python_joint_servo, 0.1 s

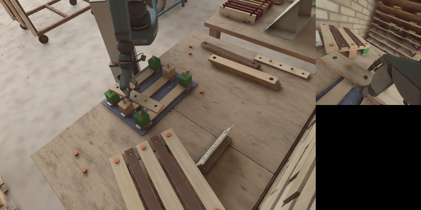R joints 89 24 137 -22 32, 97 -466 999, 32 -15 -93, -41 -91 1, 33, tips 17 14 125, 15 79 126, 6 45 63. Torso joints 729. Base. Camera 374 -1107 1738, -16 61 -77, 99 11 -12
arm.servo_j([1.557, 0.411, 2.384, -0.388, 0.562])
arm.gripper.move(0.033)
arm.move_thumb(0.017, 0.014, 0.125)
arm.move_index(0.015, 0.079, 0.126)
arm.move_middle(0.006, 0.045, 0.063)
torso.move(0.729)
base.move(0.000, 0.000, 0.000)

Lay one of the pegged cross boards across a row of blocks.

arm.servo_j([1.645, 0.418, 2.406, -0.420, 0.553])
arm.gripper.move(0.018)
arm.move_thumb(0.019, 0.036, 0.120)
arm.move_index(0.017, 0.058, 0.122)
arm.move_middle(0.007, 0.045, 0.063)
